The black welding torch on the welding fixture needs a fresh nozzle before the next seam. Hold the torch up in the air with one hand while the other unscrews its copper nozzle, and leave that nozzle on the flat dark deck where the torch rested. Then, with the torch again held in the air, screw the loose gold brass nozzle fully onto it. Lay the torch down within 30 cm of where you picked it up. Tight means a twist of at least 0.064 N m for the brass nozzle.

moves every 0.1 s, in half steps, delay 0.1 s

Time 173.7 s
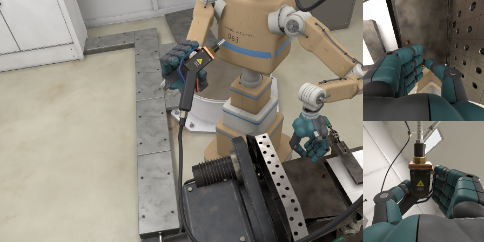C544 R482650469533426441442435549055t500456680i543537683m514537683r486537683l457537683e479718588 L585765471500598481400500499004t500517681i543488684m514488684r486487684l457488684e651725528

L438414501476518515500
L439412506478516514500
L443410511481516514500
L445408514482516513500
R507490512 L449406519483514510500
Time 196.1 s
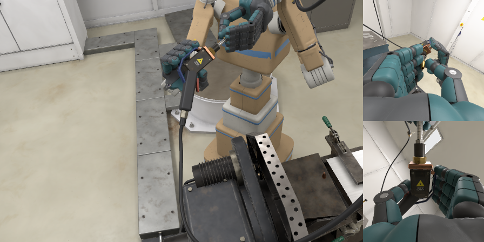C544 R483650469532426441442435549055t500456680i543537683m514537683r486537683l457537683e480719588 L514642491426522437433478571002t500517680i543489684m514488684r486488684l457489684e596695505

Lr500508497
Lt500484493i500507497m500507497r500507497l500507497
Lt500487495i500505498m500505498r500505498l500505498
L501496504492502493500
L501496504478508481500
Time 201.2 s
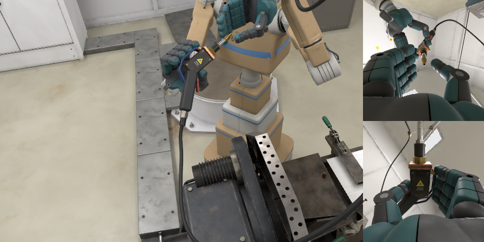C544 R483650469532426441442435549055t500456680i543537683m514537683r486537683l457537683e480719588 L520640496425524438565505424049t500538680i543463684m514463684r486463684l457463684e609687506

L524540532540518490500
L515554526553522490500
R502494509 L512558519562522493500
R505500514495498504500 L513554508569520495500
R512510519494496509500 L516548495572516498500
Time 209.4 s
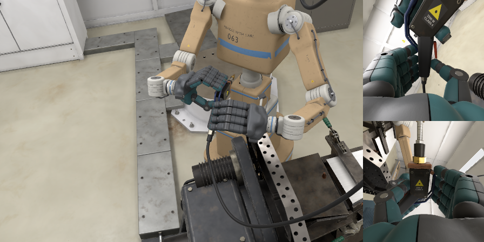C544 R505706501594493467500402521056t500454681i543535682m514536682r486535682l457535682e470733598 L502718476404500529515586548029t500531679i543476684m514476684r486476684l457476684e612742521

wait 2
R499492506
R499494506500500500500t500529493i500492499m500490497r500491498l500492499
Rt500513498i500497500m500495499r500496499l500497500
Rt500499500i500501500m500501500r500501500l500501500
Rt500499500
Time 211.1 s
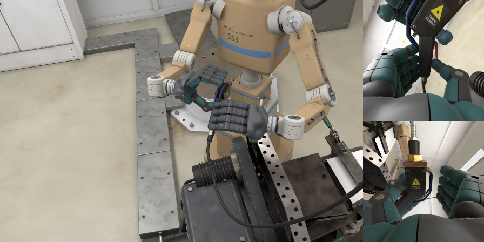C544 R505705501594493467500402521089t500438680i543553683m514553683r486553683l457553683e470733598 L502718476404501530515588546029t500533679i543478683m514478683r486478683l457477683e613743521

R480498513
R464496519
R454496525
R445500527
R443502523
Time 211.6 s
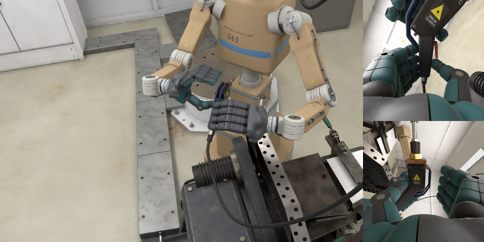C544 R496706504594493467500402521087t500442681i543554683m514554683r486554683l457554683e464732601 L502718476404501530515588546029t500533679i543478683m514478683r486478683l457477683e613743521

R450502520 L494500499502498499500
R460500517 L487512492499496496500
R472498516 L478526484494492492500
R481496512 L469538479490490487500
R492496509 L461550472487488482500
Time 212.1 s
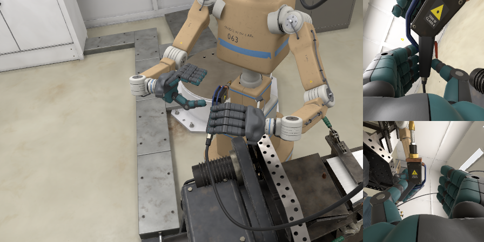C544 R484707507594493467500402521086t500442681i543554683m514554683r486554683l457554683e458729602 L498724473403507525517589542029t500533679i543478683m514478683r486478683l457477683e608743521

L456562465484484479500
L459568459481482474500
L462568456480484470500
L474560452480486470500
L489552448479486468500
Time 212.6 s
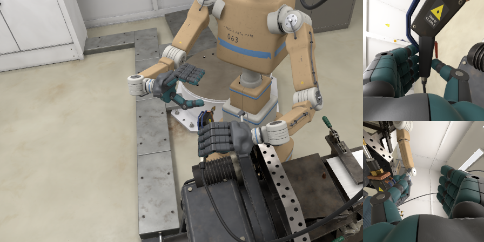C544 R483707508594493467500402521086t500442681i543554683m514554683r486554683l457554683e458729603 L486743460406532508533590528029t500533679i543478683m514478683r486478683l457478683e596744521

L511536442480486467500
R503496508 L535520433482486466500
L562496433486488468500
L583474434488488471500
L598456444495488476500
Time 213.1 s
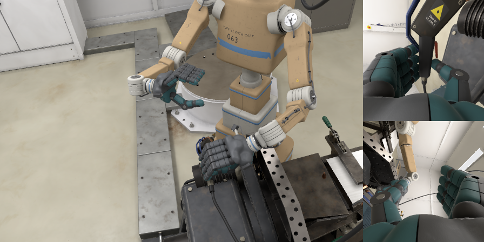C544 R483707508594493467500402521086t500442681i543554683m514554683r486554683l457554683e458729603 L495752442419558489556581518029t500533679i543478683m514478683r486478683l457478683e594735516

L600446457500490483500
L603438467503492488500
L602432476504494489500
L602430486506494491500
L605428493507494492500
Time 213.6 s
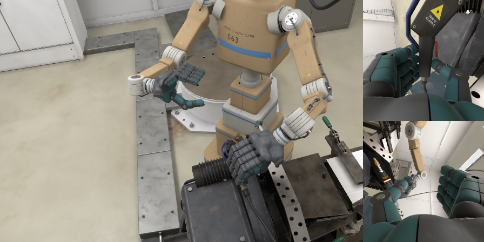C544 R483707508594493467500402521086t500442681i543554683m514554683r486554683l457554683e458729603 L522739431429569484565572523029t500533679i543478683m514478683r486478683l457478683e608722511

L607430502508494491500
L606432510509494488500
L608440516509494486500
L610448519511492484500
L611472521512488479500
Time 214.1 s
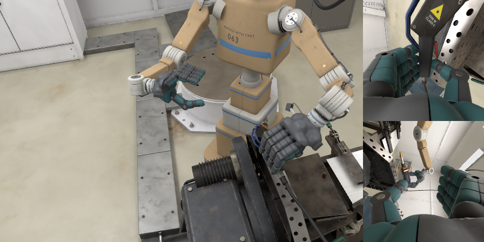C544 R483707508594493467500402521086t500442681i543554683m514554683r486554683l457554683e458729603 L551724432438577486571563532029t500533679i543478683m514478683r486478683l457478683e623709510

L607498519514484472500
L595526513513482468500
L579546505512480466500
L566566501512478463500
L556576501509478463500
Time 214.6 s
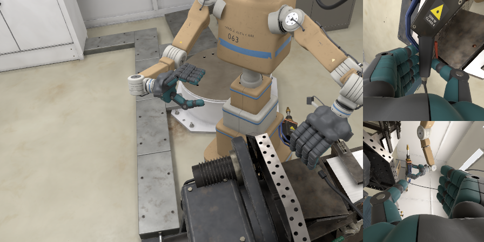C544 R483707508594493467500402521086t500442681i543554683m514554683r486554683l457554683e458728603 L577731434463592488578537550029t500533679i543478683m514478683r486478683l457478683e627708511

L545584503508480464500
L542590506508480464500
L533594507506482465500
L527596509505484466500
L518586511504488472500
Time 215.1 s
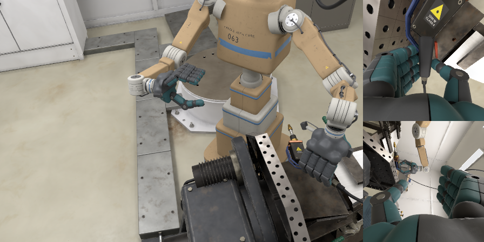C544 R483707508594493467500402521086t500442681i543554683m514554683r486554683l457554683e458729603 L589758433497600491574508566029t500533679i543478683m514478683r486478683l457478683e620721512

L512576513503492480500
L504558512502494486500
L503546510501496492500
L502530509
L502516509502500499500
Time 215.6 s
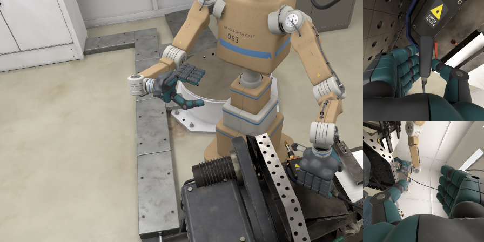C544 R483707508594493467500402521086t500442681i543554683m514554683r486554683l457554683e458729603 L591777434513599492570497571029t500533679i543478683m514478683r486478683l457478683e616730515

L499502506
hold
L499490506
hold
hold
L502500503502498499500
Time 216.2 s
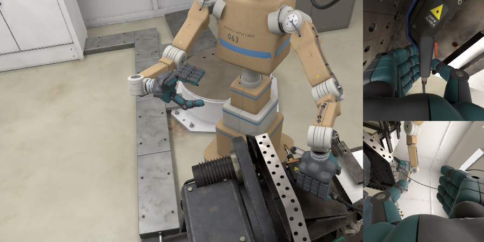C544 R483707508594493467500402521086t500442681i543554683m514554683r486554683l457554683e458729603 L591780434513599492570496571029t500533679i543478683m514478683r486478683l457478683e615731515

L503512500504496495500
L503522500504496492500
L504526502502496493500
L505526504502498496500
L506518505
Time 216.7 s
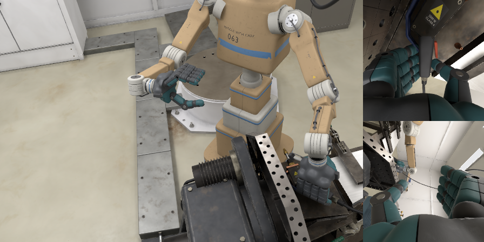C544 R483707508594493467500402521086t500442681i543554683m514554683r486554683l457554683e458729603 L592787433519598494567491574029t500533679i543478683m514478683r486478683l457478683e610733515

L504504505
hold
L499490506
hold
L499490506
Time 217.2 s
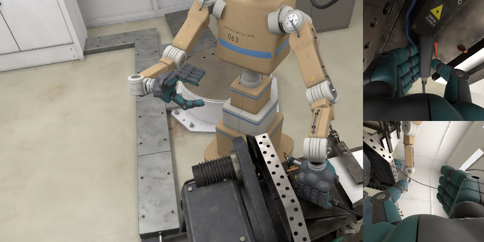C544 R483707508594493467500402521086t500442681i543554683m514554683r486554683l457554683e458729603 L593790433520598494567491573029t500533679i543478683m514478683r486478683l457478683e610734516

L499492506
L501496504t500473491i500510497m500512496r500512496l500512496
L502500506
L502500506
L502500506
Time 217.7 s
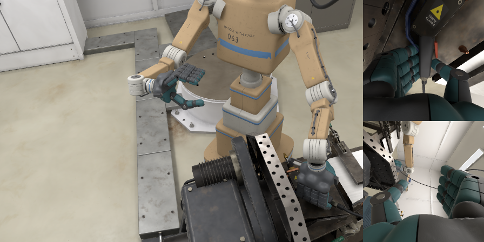C544 R483707508594493467500402521086t500442681i543554683m514554683r486554683l457554683e458729603 L593792433519598494567491573029t500533680i543478683m514478683r486478683l457478683e610734516

L503502508
L503506508
L503510508
L499494506500500500500
L499494506500500497500
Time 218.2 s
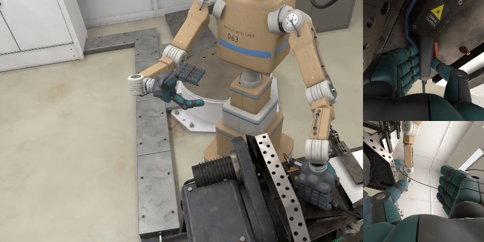C544 R483707508594493467500402521086t500442681i543554683m514554683r486554683l457554683e458728602 L593792433517598494567492574029t500533680i543478683m514478683r486478683l457478683e610734516

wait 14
Li500509498m500513495
hold
hold
hold
hold
hold
hold
hold
hold
hold
hold
hold
hold
hold
Lt500479494i500506498m500510496r500509497l500508497
Lt500493498i500502499m500503499r500503499l500503499
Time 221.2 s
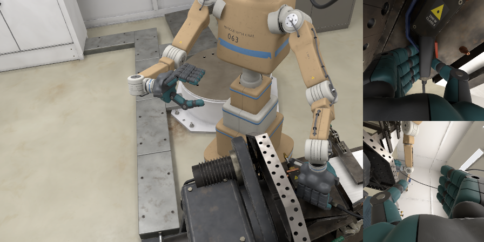C544 R483707508594493467500402521086t500442681i543554683m514554683r486554683l457554683e458728603 L593792433518598494567492573029t500533680i543478683m514478683r486478683l457478683e610734516

Lt500501500i500499500m500499500r500499500l500499500
Lt500501500i500498500m500498500r500498500l500498500
Lt500501500i500498500m500498500r500498500l500498500
L502496506500500497500t500502500i500498500m500498500r500498500l500498500
Lt500506500i500493500m500493500r500493500l500492500
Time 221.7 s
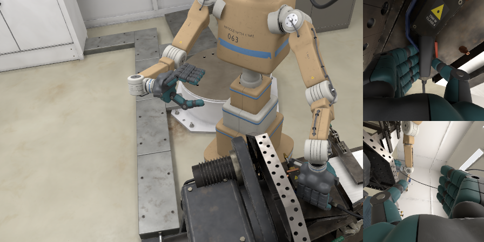C544 R483707508594493467500402521086t500442681i543554683m514554683r486554683l457554683e458728603 L593792433519598495567491573034t500536680i543475683m514475683r486475683l457475683e609734515

Lt500511500i500485500m500487500r500487500l500485500
Lt500508500i500483500
Lt500504500i500491500l500492500
Lt500499500i500497500m500497500r500497500
hold
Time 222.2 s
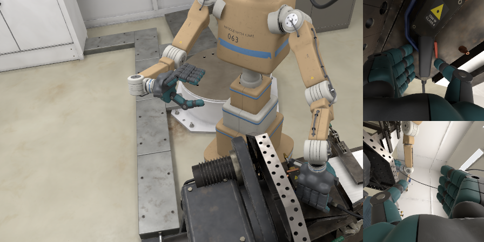C544 R483707508594493467500402521086t500442681i543554683m514554683r486554683l457554683e458728602 L593793433520598495567490573054t500542680i543462683m514462683r486462683l457462683e609734515

L499492506
L498484507t500499500
L496474505
L495458506
L493444508498498501500
L495430506491498502500
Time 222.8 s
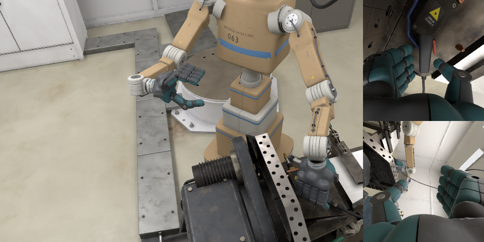C544 R483707508594493467500402521086t500442681i543554683m514554683r486554683l457554683e458728602 L592785434519598494567491574054t500542680i543462683m514462683r486462683l457462683e610732515

L496424505484498502500
L500430507477498503500
L501440512472498503500
L498448521470500503500
L495448529471502505500
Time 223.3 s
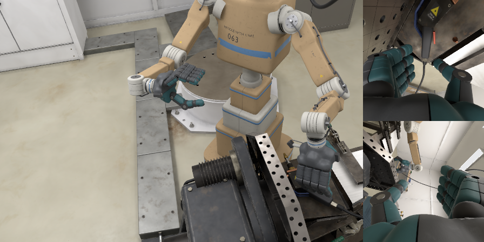C544 R483707508594493467500402521086t500442681i543554683m514554683r486554683l457554683e458728602 L591768436517594472567510574054t500542680i543462683m514462683r486462683l457462683e625733519

L493446538474502502500
L496444538478500501500
L498448534483498500500
L502454529484498499500
L500466523489500498500
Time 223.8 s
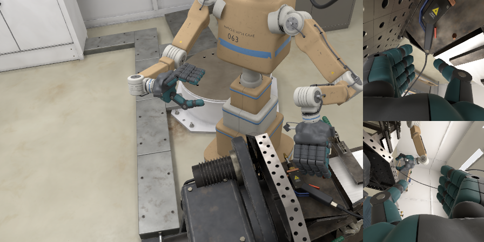C544 R483707508594493467500402521086t500442681i543554683m514554683r486554683l457554683e458728602 L590755445517587453567526570054t500542680i543462683m514462683r486462683l457462683e638730523

L500476517493500500500
L500486510496500501500
hold
hold
hold
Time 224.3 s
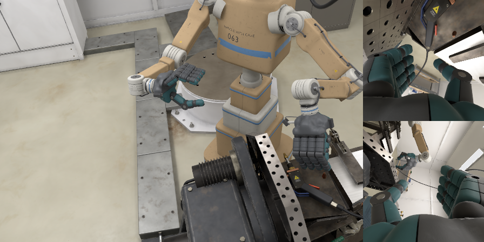C544 R483707508594493467500402521086t500442681i543554683m514554683r486554683l457554683e458728602 L590752446516585449567528569054t500542680i543462683m514462683r486462683l457462683e641729524

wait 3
L501494502
hold
hold
L501496504
hold
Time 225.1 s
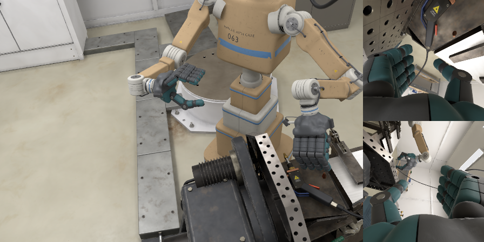C544 R483707508594493467500402521086t500442681i543554683m514554683r486554683l457554683e458728602 L590752446516585449567528569054t500542680i543462683m514462683r486462683l457462683e641729524

hold
hold
hold
hold
hold
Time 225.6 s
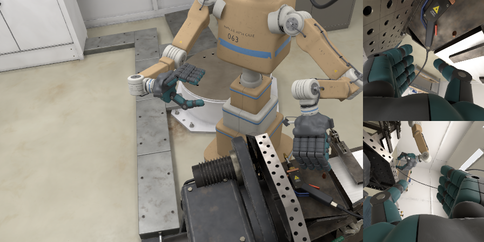C544 R483707508594493467500402521086t500442681i543554683m514554683r486554683l457554683e458728602 L590752446516585449567528569054t500542680i543462683m514462683r486462683l457462683e641729524

done
